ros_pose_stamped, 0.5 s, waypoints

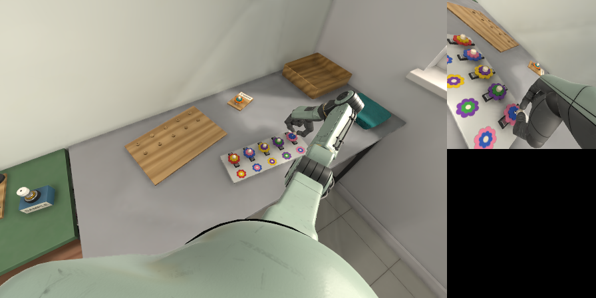R 772 -25 51, 0 0 -100, 34 94 0, 2, tips 22 40 129, 24 67 131, 8 54 75, -14 51 67. Base. Head 24 54. Camera 97 30 741, 54 24 -81, 41 -91 0
pose: {position: {x: 0.7718, y: -0.0248, z: 0.0505}, orientation: {x: -0.172, y: -0.985, z: 0.000, w: 0.001}}
gripper: {position: 0.0015}
thumb: {thumb_x: 0.0222, thumb_y: 0.0401, thumb_z: 0.1287}
index: {index_x: 0.0244, index_y: 0.0674, index_z: 0.1313}
middle: {middle_x: 0.0081, middle_y: 0.0541, middle_z: 0.0754}
ring: {ring_x: -0.0135, ring_y: 0.0513, ring_z: 0.0673}
base: {forward: 0.0000, left: 0.0000, turn_left: 0.000}
head: {pan: 0.420, tilt: 0.944}

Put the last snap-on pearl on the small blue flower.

pose: {position: {x: 0.7690, y: -0.0194, z: 0.0448}, orientation: {x: -0.172, y: -0.985, z: 0.001, w: 0.001}}
gripper: {position: 0.0006}
thumb: {thumb_x: 0.0230, thumb_y: 0.0470, thumb_z: 0.1256}
index: {index_x: 0.0255, index_y: 0.0616, index_z: 0.1285}
middle: {middle_x: 0.0081, middle_y: 0.0533, middle_z: 0.0761}
ring: {ring_x: -0.0135, ring_y: 0.0505, ring_z: 0.0679}
base: {forward: 0.0003, left: 0.0000, turn_left: 0.000}
